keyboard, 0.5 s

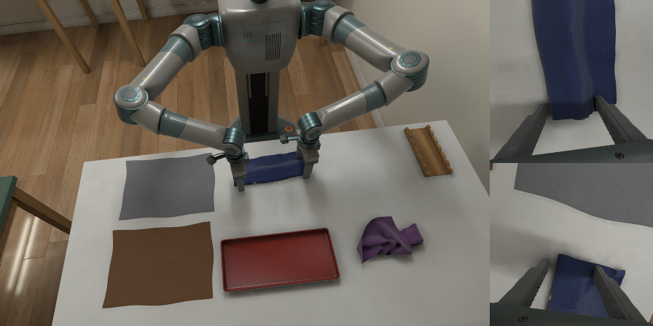R -83 1060 557, 0 100 0, -20 0 98, 79. L 169 1061 606, 0 100 0, -20 0 98, 84. Base. Camera 1934, -5 86 51, 100 6 0

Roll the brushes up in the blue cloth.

R> x8 L> d1 f1 w1 x9
